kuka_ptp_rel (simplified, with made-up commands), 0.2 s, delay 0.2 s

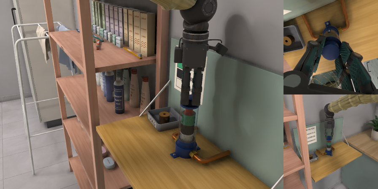R joints 139 22 -3 72 -16 -65 33, 857 -500 191, 0 0 -100, -67 -74 -1, 32. Torso joints 555. Camera 403 -951 482, 50 76 -42, 84 -55 0

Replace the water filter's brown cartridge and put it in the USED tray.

PTP_REL {A1 0.10, A2 -0.06, A3 -0.02, A4 0.00, A5 0.03, A6 -0.08, A7 0.01}
GRIP(57.5)
